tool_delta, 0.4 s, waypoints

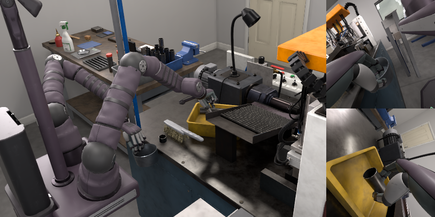R 167 875 1454, 46 89 -4, 11 -2 99, 28, tips 15 19 139, 24 60 140, 7 64 140, -9 37 58, -23 35 52. L -229 980 1312, 19 90 -40, -68 41 60, 0, tips 14 -35 139, 22 -50 141, 4 -44 138, -13 -45 136, -29 -54 120. Camera 986, -5 50 87, 100 9 0

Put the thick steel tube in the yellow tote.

R514498559500500500485t502531491i497484494m499485494r500500500l500499500 L500500500t500470487i497518491m501505497r501503498l500502500
